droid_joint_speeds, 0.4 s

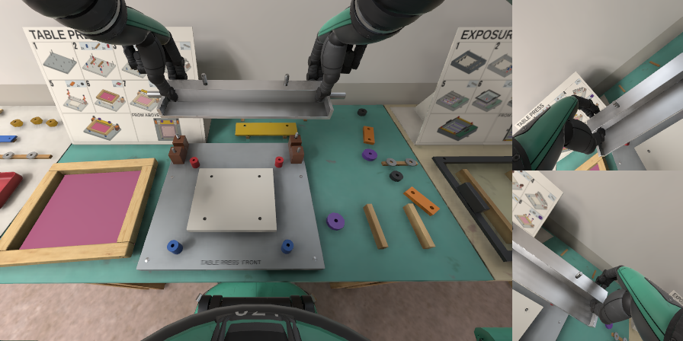R joints 93 47 -60 129 65 -104 70, 441 -111 251, 1 -1 -100, 100 0 1, 23, tips 16 40 122, 24 78 125, 7 78 125, -10 42 56, -22 42 51. L joints 85 53 -51 130 65 -104 63, 443 147 249, 1 0 -100, -100 1 -1, 23, tips 17 -41 121, 24 -79 126, 7 -79 125, -10 -43 56, -22 -42 51. Torso joints 221. Base. Head 0 46. Camera 143 -1 440, 57 0 -82, 0 -100 0

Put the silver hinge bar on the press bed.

[0.00, -0.22, -0.33, -0.36, -0.26, 0.28, -0.05, 0.92, 0.000, 0.000, 0.000, 0.000, 0.000, 0.000, 0.000, 0.000, 0.000, 0.000, 0.000, 0.000, 0.000, 0.000, 0.000, -0.20, 0.14, -0.08, -0.22, -0.21, 0.35, -0.26, 0.92, 0.002, -0.002, -0.004, 0.000, 0.000, 0.000, 0.000, 0.000, 0.000, 0.000, 0.000, 0.000, 0.000, 0.000, 0.000, 0.001, 0.000, 0.000, 0.000, 0.00, 0.00]
